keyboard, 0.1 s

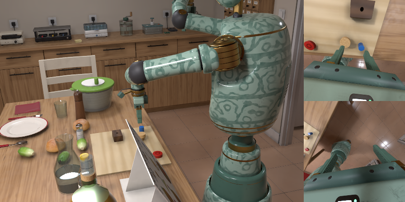R 191 310 1875, 0 100 0, 40 0 92, 110. L -83 672 1455, 0 100 -1, -10 1 99, 60. Base. Camera 1533, -1 37 93, 100 3 0

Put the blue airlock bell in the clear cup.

L> d1 f7 w6
